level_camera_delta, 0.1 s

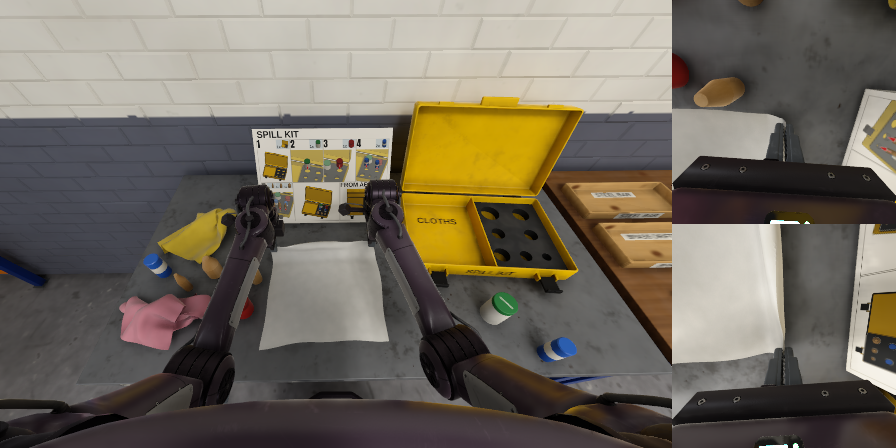R 107 644 440, 0 100 3, -1 -3 100, 2. L -184 643 421, 0 100 3, -1 -3 100, 2. Base. Head 0 52. Camera 695, 0 79 62, 100 0 0

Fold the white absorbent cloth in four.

R501481485502500500499 L501481485502500500498 B500500500
